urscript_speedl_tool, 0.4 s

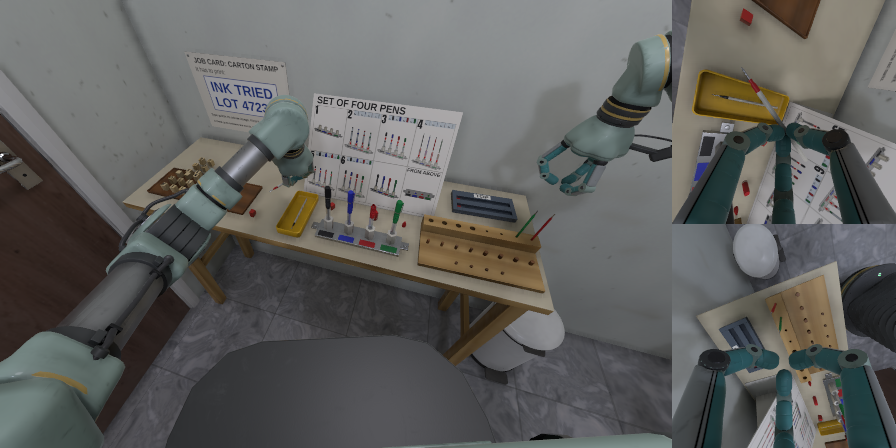R 479 371 437, -1 100 0, -92 -1 -40, 14, tips 0 -15 133, 13 7 132, -13 8 133. L -109 449 570, -8 88 47, -56 -42 71, 1, tips 0 12 146, 6 -4 145, -6 -4 146. Base. Camera 594, 0 75 66, 100 0 0

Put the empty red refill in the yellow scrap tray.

speedl(in_tool([0.019, -0.042, 0.126, 0.01, 0.01, 0.23]), a=5) # right
rq_move(231) # right
set_thumb([0.000, 0.000, 0.000]) # right
set_index([0.000, 0.000, 0.000]) # right
set_middle([0.000, 0.000, 0.000]) # right
speedl(in_tool([0.029, -0.037, 0.133, 0.66, 0.28, -1.21]), a=5) # left
rq_move(255) # left
set_thumb([0.000, 0.000, 0.000]) # left
set_index([0.000, 0.000, 0.000]) # left
set_middle([0.000, 0.000, 0.000]) # left
set_base([0.000, 0.000, 0.000])
